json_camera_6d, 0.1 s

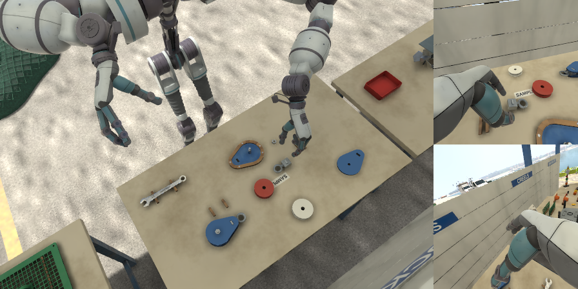R -200 -65 820, 71 62 32, -49 77 -40, 119, tips 21 -14 152, 30 130 154, 6 130 155. L 294 11 1270, -26 67 70, -59 -68 44, 32, tips 21 -22 153, 21 -94 155, 9 -55 93. Base. Camera 1227, -9 -49 -87
{"right": {"position": [-0.200, -0.065, 0.820], "rotation": [0.496, -0.125, -0.859, -0.494, 0.773, -0.398], "gripper": 0.119, "thumb": [0.021, -0.014, 0.152], "index": [0.030, 0.130, 0.154], "middle": [0.006, 0.130, 0.155]}, "left": {"position": [0.294, 0.011, 1.270], "rotation": [-0.768, 0.298, -0.567, -0.587, -0.682, 0.437], "gripper": 0.032, "thumb": [0.021, -0.022, 0.153], "index": [0.021, -0.094, 0.155], "middle": [0.009, -0.055, 0.093]}, "base": [0.000, 0.000, 0.000]}

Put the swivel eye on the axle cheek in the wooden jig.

{"right": {"position": [-0.200, -0.066, 0.820], "rotation": [0.496, -0.126, -0.859, -0.494, 0.773, -0.398], "gripper": 0.119, "thumb": [0.021, -0.014, 0.152], "index": [0.030, 0.130, 0.154], "middle": [0.006, 0.130, 0.155]}, "left": {"position": [0.295, 0.015, 1.272], "rotation": [-0.777, 0.287, -0.560, -0.573, -0.691, 0.441], "gripper": 0.032, "thumb": [0.021, -0.022, 0.153], "index": [0.021, -0.094, 0.155], "middle": [0.009, -0.054, 0.093]}, "base": [0.000, 0.000, 0.000]}
